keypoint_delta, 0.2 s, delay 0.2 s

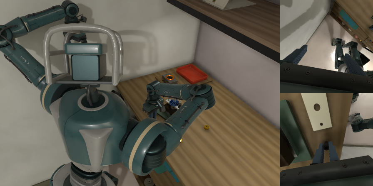R 74 903 921, 0 100 0, -74 0 -67, 15. L -304 557 1035, 0 100 0, 79 0 -61, 110. Base. Camera 930, 0 62 78, 100 -1 0

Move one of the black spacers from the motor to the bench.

R500504500511499510489499490 L500500500 B500500500
